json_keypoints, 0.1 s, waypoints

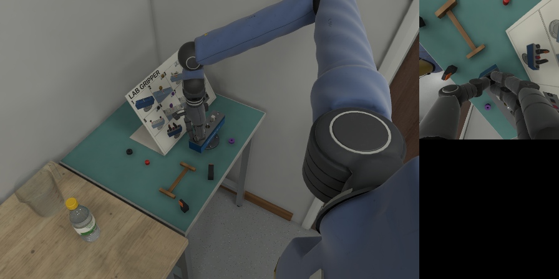R 320 -768 121, 0 0 -100, 34 -94 0, 0, tips 0 -9 174, 15 13 177, -15 12 177. Base. Camera 313 60 1071, -4 -65 -76, -100 5 0
{"arm": {"points": [320.5, -768.7, 241.1, 316.6, -759.0, 121.1, 323.4, -777.8, 121.1], "thumb": [0.0, -9.5, 173.9], "index": [15.2, 12.5, 177.2], "middle": [-15.2, 12.5, 177.2]}, "base": [0.0, 0.0, 0.000]}

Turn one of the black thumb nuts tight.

{"arm": {"points": [320.5, -769.0, 243.1, 316.5, -759.1, 123.2, 323.6, -777.8, 123.0], "thumb": [0.0, -7.4, 173.8], "index": [15.2, 8.5, 175.7], "middle": [-15.2, 9.5, 175.8]}}
